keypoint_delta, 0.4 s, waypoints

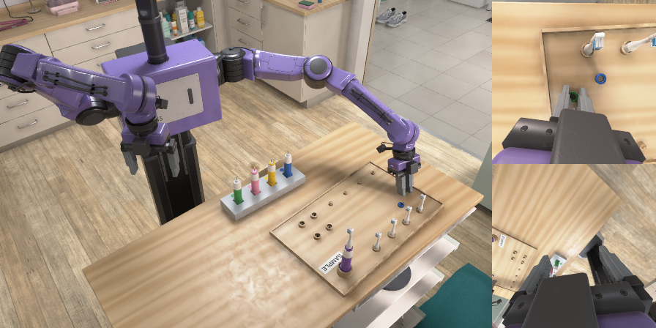R -254 638 734, 0 100 0, -99 0 13, 94. L 483 978 969, 13 95 -28, -90 0 -43, 19. Base. Camera 1004, -3 65 76, 100 5 0

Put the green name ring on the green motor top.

L446470496518501508483501492 B500500500
